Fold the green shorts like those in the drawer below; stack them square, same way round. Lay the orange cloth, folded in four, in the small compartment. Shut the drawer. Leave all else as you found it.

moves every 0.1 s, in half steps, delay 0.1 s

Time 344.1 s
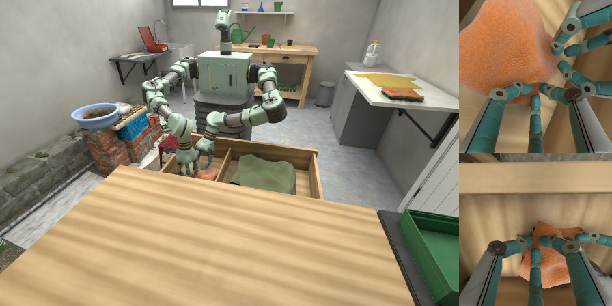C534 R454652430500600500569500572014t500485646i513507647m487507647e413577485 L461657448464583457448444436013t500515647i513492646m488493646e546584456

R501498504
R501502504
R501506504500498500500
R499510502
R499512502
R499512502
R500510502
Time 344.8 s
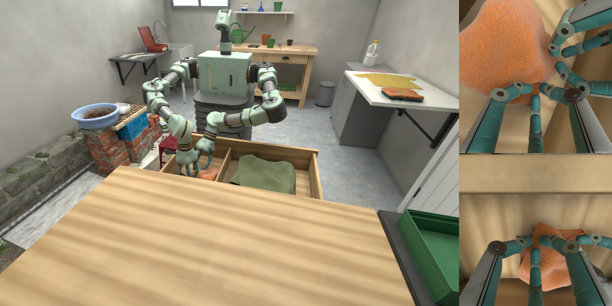C534 R454655430500600500569500573014t500485646i513507647m487507647e413579485 L461657448464583457448444436013t500515647i513492647m488493646e546584456

R500508502
R500506502
R500506502
R500504502
R500504502
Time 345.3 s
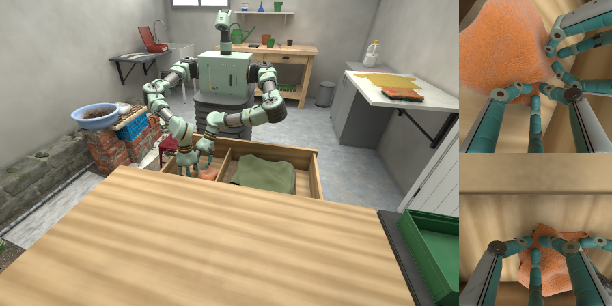C534 R454657430500600500569500573014t500485646i513507647m487508646e413580485 L461657448464583457448444436013t500515647i513492647m488493646e546584456

R500504502
R500504502
R499506502
Rm498500501
R499506502
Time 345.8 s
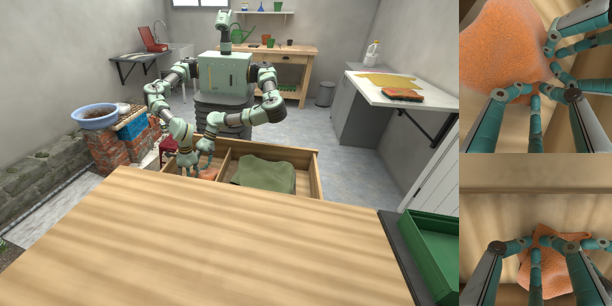C534 R454658430500600500568500573013t500485646i513507647m488507646e413581485 L461657448463583457448444436013t500515647i513492647m488493646e546584456

Li503494502
hold
R500498502 L500498502
R499498502i499500500m497500502
hold
hold
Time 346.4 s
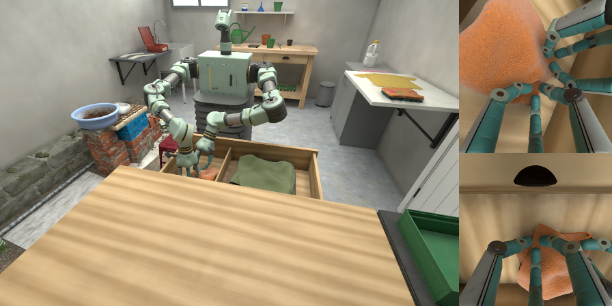C534 R454658430500600500568500573013t500485646i513507647m488507646e413581485 L461657448463583457448444436013t500515647i513492647m488493646e546584456

Rm496500502
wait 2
R499502502 L500496502500500502500i503495501
R499504502m496501501 L500490500501500504500
L500488500504500509500
L500488498507502513500
Rm496501502 L501492494510502516500
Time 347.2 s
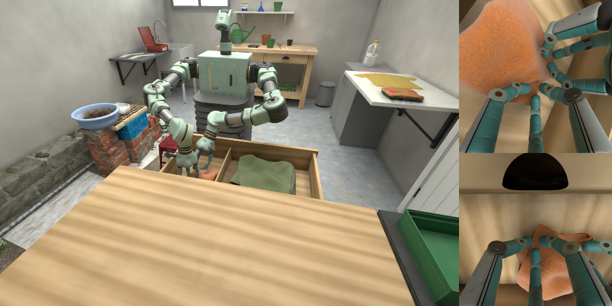C534 R454658430500600500568500573013t500485646i513507647m487507646e413581485 L461655448460582459450443434015t500515647i514489647m488493646e549584456

R500504502i501500500 L500494492510502518500i501499501
L500496490510502516500
Rm495501502 L498498492508502515500i501501500
R499502502m495501503 L498498492i500502500
Li500502500
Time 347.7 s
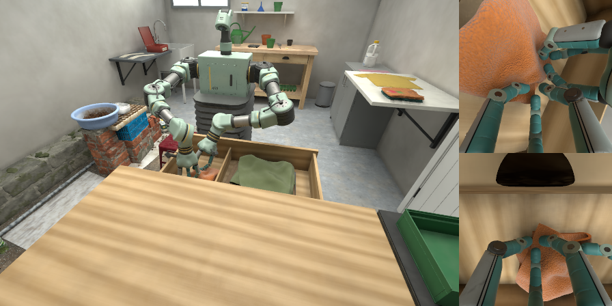C534 R454658430500600500568500573013t500485646i513507647m488507646e413581485 L461655446451580465456442431015t500515647i514489647m488493646e556588458

Rm494501503 Li500502500
Li500502500
Li500502500
Li500502500
Ri500501500m493501503
L499498502
Rm493502503 Li500501500
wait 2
Rm493502503
Ri500499500m492502503 L498500500
Ri500499500 L498500500502500501500
hold
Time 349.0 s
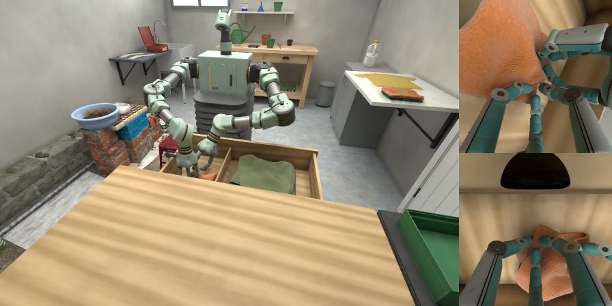C534 R454658430500600500568500573013t500485646i513507647m488507646e413581485 L460655446450579465456442431013t500515647i513493647m488493646e556588458

L500502502i501500499
hold
Rm492502503 L500504502
hold
L498504500i501499501
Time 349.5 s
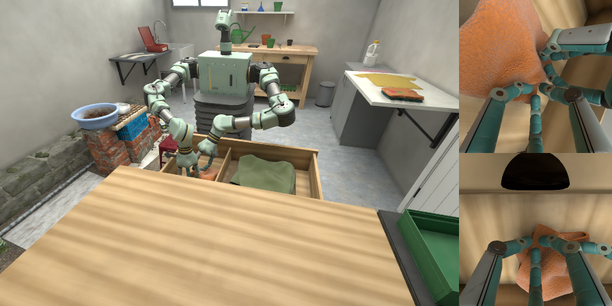C534 R454658430500600500568500573013t500485646i513507647m487507646e413581485 L460655446450580466456443431013t500515647i513494645m488493646e557589458

Li501498501
Rm492502503 L499502502
Li501498501
Li501498502
hold
Rm491502503
Li500497501
Ri500501500
L499502502
L499502504
L497502507
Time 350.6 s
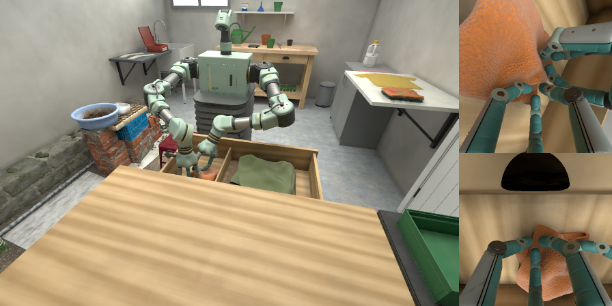C534 R454658430500600500568500573014t500485646i513507646m487507646e413581485 L460656446450579466456443431013t500515647i513493647m488493646e556590458

L496502511i501497501
L495502513i501496501
L495502515
Rm492502503 L495500515
L495500515
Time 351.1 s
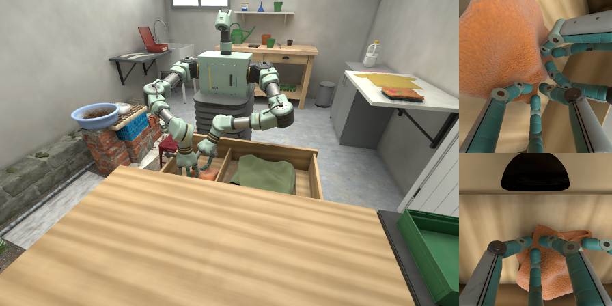C534 R454658430500600500568500573014t500485646i513508646m487507646e413581485 L459656448450579466456442431013t500515647i513494647m488493646e556590458

L495500513i500495500
L495502513
L495502513
L495500515i500495501
L495500515
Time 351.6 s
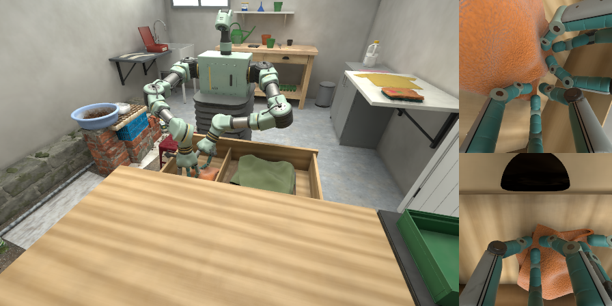C534 R454658430500600500568500573014t500485646i513508646m487507646e413581485 L459656451450579466456443431013t500515647i513492646m488493646e554591458

L495500515e489498498
Rm493503503 L495500513i500497501e485492497
L496498511e487490497
Rm493503504 L498498509i500498500
Li500499500
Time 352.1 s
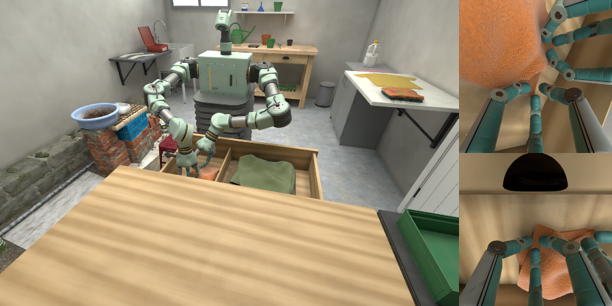C534 R454658430500600500568500573014t500485646i513508646m487508647e413581485 L458656453450580466456443431014t500515647i513490647m488493646e552589458

hold
Li500499500
Li500499500
Li499500500
L500492502
L500482502
Rm492503503 L498470500
L500462500500500498500i500501500
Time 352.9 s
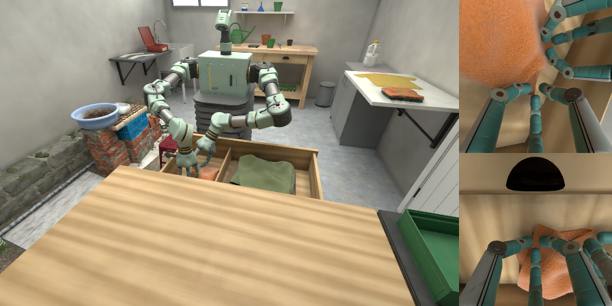C534 R454658430500600500568500573014t500485646i513508646m487508647e413581485 L458654453450579466456443431014t500515647i513491647m488493646e553588457

L504460499503502495500
L510458500506504492500
L520458497510506489500
R500504502m492502502 L530460495512506489500e518444496
L539466493512506489500
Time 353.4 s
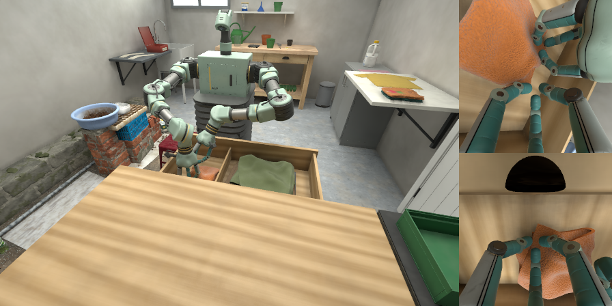C534 R454658430500600500568500573014t500485646i513508646m487508647e413581485 L461646453454584471451448430013t500515647i513492647m488493646e554579456

L543472492510504489500
L541478492508504492500
L534482496506504492500
L522490499
hold
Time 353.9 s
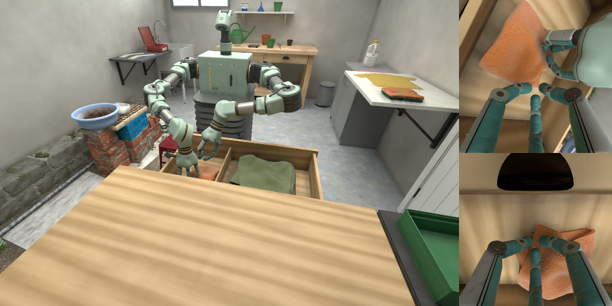C534 R454658430500600500568500573014t500485646i513508646m487508646e413581485 L469642451458588477446456428013t500515647i513492647m488493646e560572457

L502498501
Rm492502504
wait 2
R500496502 L502498500
R500490502 L505498497498498499500
R500480502 L509500494496498499500
R501470504 L510500491491498498500
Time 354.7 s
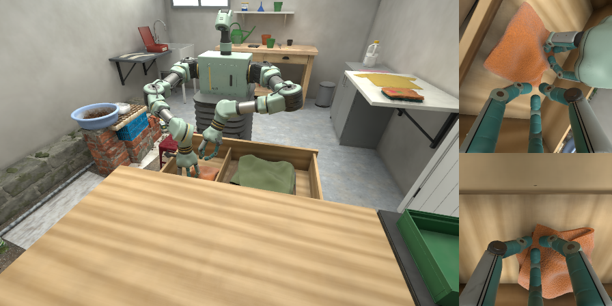C534 R454657430500600500568500573015t500485646i513508646m485508648e413580485 L469642451459588477446456428013t500515647i513492647m488493646e561571457

R499464504m496502501 L513500493491498498500
R501462504498502500500m499501500 L512500491489498498500
R500464500498506500500m504499498 L510502491491496498500
R503468497500512500500t500496500i503501500m503500497 L510504491489496498500
R508472492500514498500t500488500i510506500m496504498 L509504494491496498500
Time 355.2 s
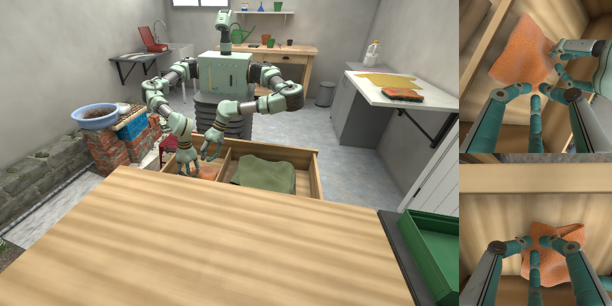C534 R454650430500600499570501572017t500485646i513508646m482509649e412575485 L472643448460587471447452430013t500515647i513492647m488493646e562571457

R512474489500516498500t500482500i515509500m489508499 L509504496489498498500
R513476487500516500500t500486500 L509506496491498498500
R513478487500516500500 L507508496489496498500
R516484488500516500500 L505508497489496498500
R514490491500516500500 L504508499489496498500
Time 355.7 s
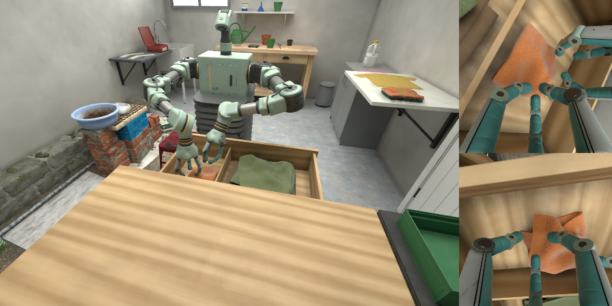C534 R457646427500600500578500563048t500467646i527516647m472516647e416573483 L474644446462585463448448433013t500515647i513492647m488493646e562573457

R510496491500516500500i501500500 L502508501491498498500
R509498494500516500500 L502510501491498498500
R507500494500516500500 L500512502
R509502494500516500500 L500516502496498499500
R509504496500514500500 L499518502e494514499
